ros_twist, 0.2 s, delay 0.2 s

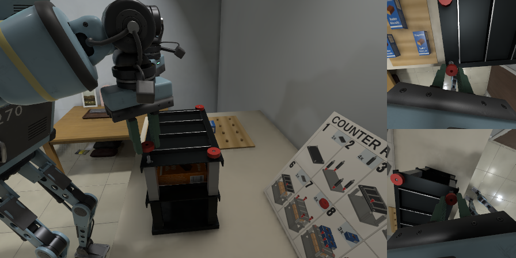R 634 -211 1087, 0 0 -100, -70 -71 -1, 26. L 569 23 1089, 0 0 -100, -4 -100 0, 27. Base. Camera 787 -532 1307, -16 86 -48, 99 17 -2

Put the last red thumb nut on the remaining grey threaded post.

right_twist: {linear: {x: 0.000, y: 0.000, z: -0.019}, angular: {x: 0.00, y: 0.00, z: -0.49}}
right_gripper: {position: 0.000}
left_twist: {linear: {x: 0.000, y: 0.000, z: -0.020}, angular: {x: 0.00, y: 0.00, z: -0.51}}
left_gripper: {position: 0.000}
cmd_vel: {linear: {x: 0.000, y: 0.000}, angular: {z: 0.00}}
